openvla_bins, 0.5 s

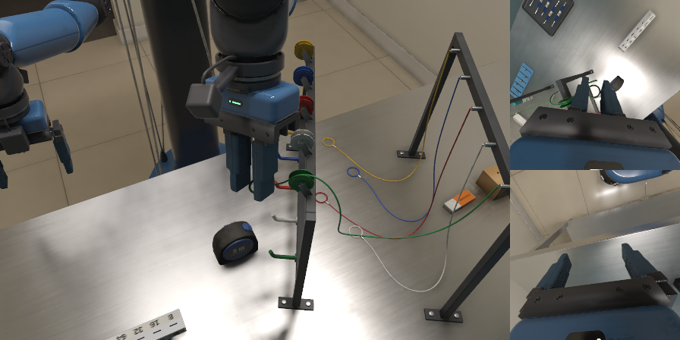R -373 1 742, -1 72 70, 93 -24 27, 94. L -3 15 513, 1 87 50, -79 -29 53, 24. Base. Camera 659, 0 -65 -76

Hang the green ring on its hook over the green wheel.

128 128 128 128 128 128 255 119 167 174 124 178 83 44 128 128 128
